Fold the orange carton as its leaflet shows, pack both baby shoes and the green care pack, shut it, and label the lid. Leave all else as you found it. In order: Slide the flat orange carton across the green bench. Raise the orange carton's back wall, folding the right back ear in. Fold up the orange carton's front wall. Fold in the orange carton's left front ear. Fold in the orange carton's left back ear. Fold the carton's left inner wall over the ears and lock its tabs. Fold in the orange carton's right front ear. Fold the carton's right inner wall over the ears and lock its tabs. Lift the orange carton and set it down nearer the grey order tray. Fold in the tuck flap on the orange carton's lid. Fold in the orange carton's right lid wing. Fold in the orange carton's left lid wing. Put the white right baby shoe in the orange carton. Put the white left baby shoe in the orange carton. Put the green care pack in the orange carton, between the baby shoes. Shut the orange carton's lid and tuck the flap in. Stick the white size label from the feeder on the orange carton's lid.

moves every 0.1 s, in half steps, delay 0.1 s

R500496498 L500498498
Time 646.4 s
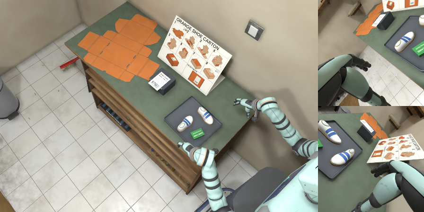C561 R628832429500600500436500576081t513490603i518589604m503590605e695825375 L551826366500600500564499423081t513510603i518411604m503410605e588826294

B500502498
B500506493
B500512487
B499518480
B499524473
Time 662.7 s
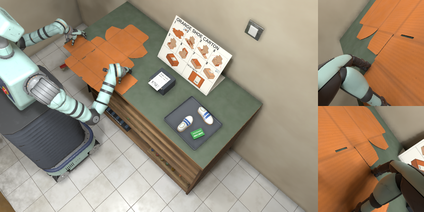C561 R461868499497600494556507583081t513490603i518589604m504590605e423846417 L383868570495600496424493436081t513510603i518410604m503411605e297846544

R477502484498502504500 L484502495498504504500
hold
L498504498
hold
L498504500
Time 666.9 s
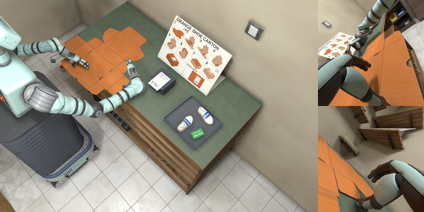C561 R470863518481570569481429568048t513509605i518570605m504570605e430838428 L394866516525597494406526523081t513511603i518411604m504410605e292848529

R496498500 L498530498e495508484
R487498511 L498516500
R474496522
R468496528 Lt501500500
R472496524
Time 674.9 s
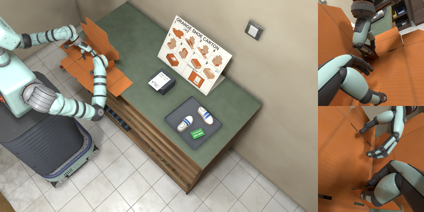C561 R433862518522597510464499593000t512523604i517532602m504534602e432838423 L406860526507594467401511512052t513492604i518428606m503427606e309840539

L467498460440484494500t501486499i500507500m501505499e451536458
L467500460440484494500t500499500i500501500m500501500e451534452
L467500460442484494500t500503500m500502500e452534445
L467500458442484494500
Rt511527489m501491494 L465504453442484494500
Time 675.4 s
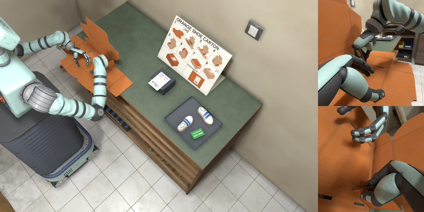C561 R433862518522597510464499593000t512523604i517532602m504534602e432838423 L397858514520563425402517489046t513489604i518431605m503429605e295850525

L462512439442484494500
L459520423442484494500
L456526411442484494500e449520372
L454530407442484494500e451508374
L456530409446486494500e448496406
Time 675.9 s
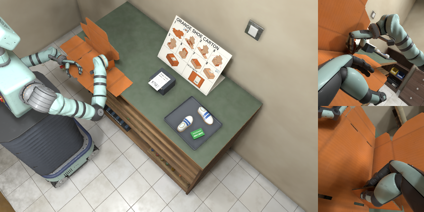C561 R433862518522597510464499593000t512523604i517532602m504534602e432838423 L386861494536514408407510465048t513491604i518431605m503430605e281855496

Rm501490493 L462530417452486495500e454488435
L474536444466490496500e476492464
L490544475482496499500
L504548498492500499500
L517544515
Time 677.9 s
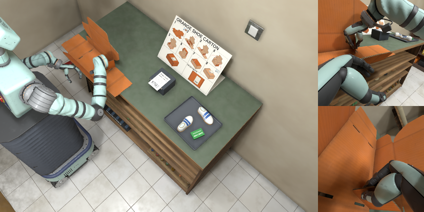C561 R433863518522597510465498594000t510524603i517533602m504534603e432838423 L392859491539563433414500450048t513491604i518431605m503431605e285855504

L536476529508472507500e546504499
Rt505525490i498486491m501492495 L540484531506472504500e544500507
L542492533506474504500m501497499e543498509
L540502531506472504500e540498507
L540510529506470504500m500496499e538500505
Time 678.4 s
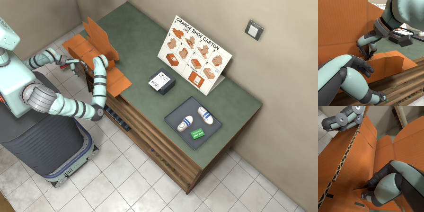C561 R433863518522597510465498594000t510524603i517533602m504535603e432838423 L404854500550571451431499428047t513491604i518431605m504432605e299856503

L536516527506478504500e533496516
L528518524504486504500e524494530
L515512517m499495501e512494523
L504504506502498500500e503498508
L500500500m499495501
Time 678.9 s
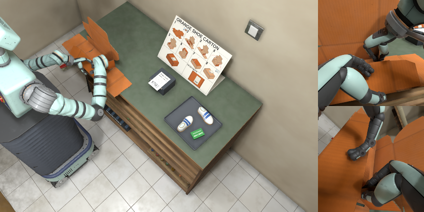C561 R433863518522597510465498594000t510524603i517533602m504534603e432838423 L411858506555574461442500418048t513491604i518431605m504431605e305855508

Lm499495501
L496498500500502500500
R502518498 L462488503496520498500e458490553
R502528498 L421478507492538495500m499496500e415476594
R502536498t505526490i498487492m501494497 L411480514492532493500m499498500e402470579
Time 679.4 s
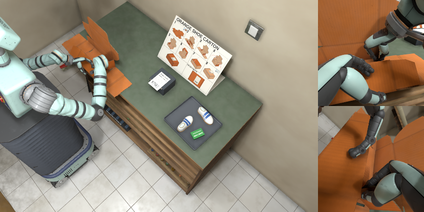C561 R433863518522597511465498594000t510524603i517533602m504534603e431838423 L405856506552573456435501424049t513491604i518430605m504428606e296853518

R504542498 L420494522492516493500m499499500
R506542498 L428514533491496491500m499500500
R506540498e482516495 L426532549489478489500m500501500
R504532498 L422534561491472491500
R504526496 L417530568492474493500m500502500
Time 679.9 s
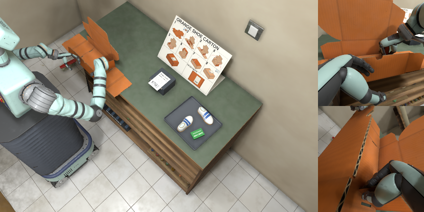C561 R433868518522597510465498594000t509524603i517533602m504534603e429840423 L384859516559565451435501424049t513491604i518430605m503428606e268847517

L419520575494484496500
L428508577498494498500
L469494570502504502500m500501499
L518486557504512504500m501501499
L549482546504516506500
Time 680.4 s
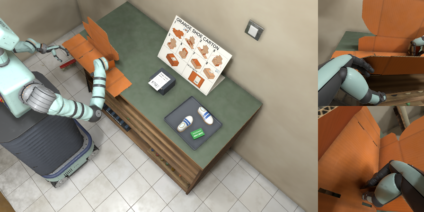C561 R433868518523597510465498594000t508524603i517533602m504534603e429840422 L368861535563562454441500419048t513491604i518431605m503430605e255833529

L560482532505518508500
L560480508507520509500i500498500
L557476482508520507500
L549480459506518506500i501497500
L538488445506514506500i501497500
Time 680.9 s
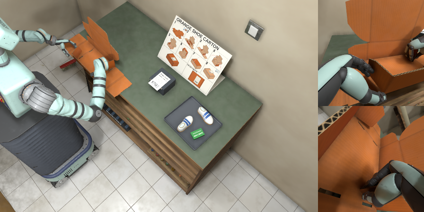C561 R433868518522597510465498594000t509524603i517533602m504534603e429840422 L382857537550569448427501431048t513491604i517431605m504431605e271830545

L522498437506512504500
L510508437506512504500
L498516442504512504500
L491518453504512504500
L494512474i500501500m500500501
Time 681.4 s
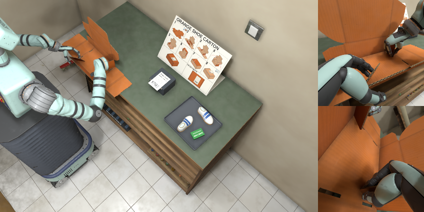C561 R433868518522597510465498594000t509524603i517533602m504534603e429840422 L385858522542573446421500439049t513491604i518429605m504430605e276835542

L501504490m500500501
hold
Li500501500
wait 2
L504500500
L506502500
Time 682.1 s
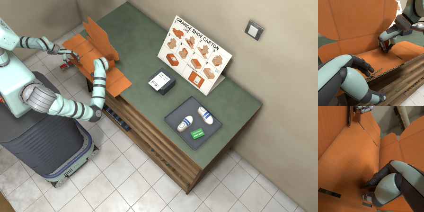C561 R433868518522597510465498594000t509524603i517533602m504534603e429840422 L384860519540574446419500442049t513491604i518430605m504430606e275836541

hold
hold
R506514498 L504484534496492498500
R504508496 L503472568492484495500
R502508496 L493482578492482493500
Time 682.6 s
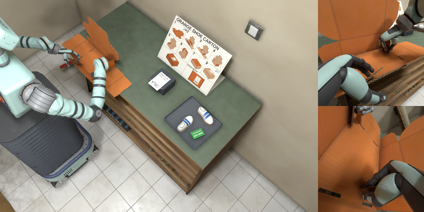C561 R433868518522597510465499594000t509524603i517533602m504535604e429840422 L385858524543572446421500438049t513491604i518430605m504430606e274834543

R500508494 L481496575494486494500
R497508492 L483504577494494496500
R495510490 L492508582494504496500
R497514492 L500508588494512496500
R500520494m501493495 L503506598494514496500e526432556
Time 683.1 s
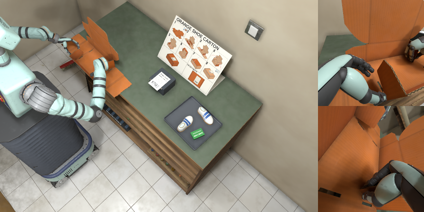C561 R432868517522597510465498594000t509525603i517533602m504535604e429840421 L382858546548566443424500435049t513492604i518430605m504430606e271819553

L505506605494512496500e534480524
L509506595494512496500
L521502574496512496500
L532498556
L537498539500502500500
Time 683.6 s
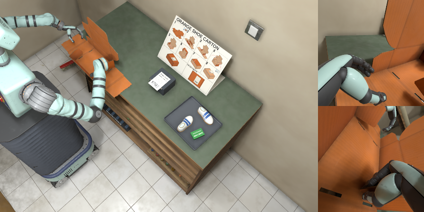C561 R432868517522597510465498594000t508525603i517533602m504535603e429840421 L386860571544561434417500444049t513492604i518430605m504430606e284820557

L539498517
L541498481
L540498451502498500500
L515496451502496500500
L489498463500492500500
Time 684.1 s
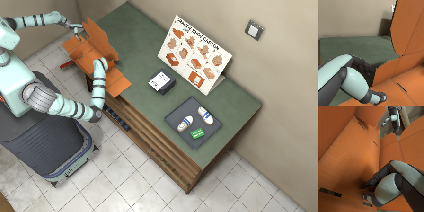C561 R432868517522597510465498594000t508525603i517533602m504535603e429840421 L395860570544561434417500445049t513492604i518430605m504430606e291821557

L476500464502486502500
L477500456504484504500
R500512496 L484498447508484507500e469468512
R500508496 L492496439511486511500i499502500e478504494
R500502496 L502494438515486513500i499503500e492544471
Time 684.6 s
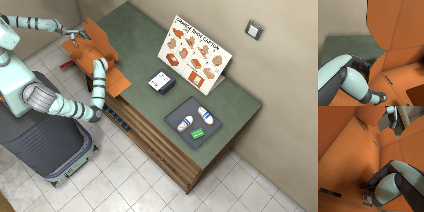C561 R432868517522597510465499594000t508525603i517533602m504535603e429840421 L391860557549567444425500434050t513492604i518428605m504430606e280817558

R500498494 L512494443515482515500e509562463
L524494446515478515500i500503500e531568460
L534496448515474517500e553568460
R500506498 L543496455513470517500
R500512500 L551496459513468517500i501501500
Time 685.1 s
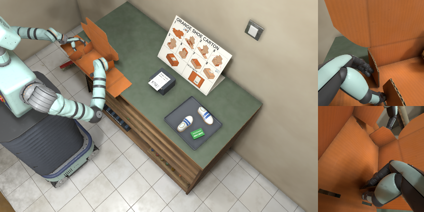C561 R432868517522597510465498594000t509524603i517533602m504535604e429840421 L396860544548580464440500420048t512491604i517431605m504430606e289834547

R500516500 L558496468509468513500
R500518498 L562498480504468506500i501500500
R502518498 L555500492502472502500i501499500
L542502499502478502500
L530502502500484502500i501498500
